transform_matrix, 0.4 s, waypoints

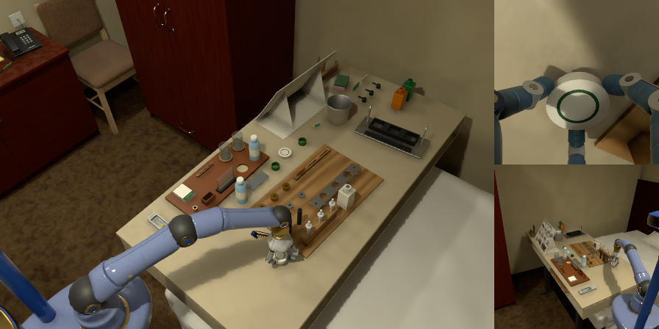R 630 -268 906, 0 1 -100, 100 -3 0, 54, tips 0 -33 147, 31 18 147, -32 18 146. Base. Camera -23 -780 2332, 48 47 -74, 66 -75 -5
matrix: 0.026 1.000 0.004 0.630 1.000 -0.026 0.010 -0.268 0.010 0.004 -1.000 0.906; gripper: 0.054; thumb: 0.000 -0.033 0.147; index: 0.031 0.018 0.147; middle: -0.032 0.018 0.146
base: 0.000 0.000 0.000

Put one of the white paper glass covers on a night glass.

matrix: -0.285 0.959 -0.001 0.507 0.959 0.285 0.011 -0.272 0.011 0.002 -1.000 0.986; gripper: 0.040; thumb: 0.000 -0.028 0.145; index: 0.024 0.014 0.145; middle: -0.026 0.016 0.145
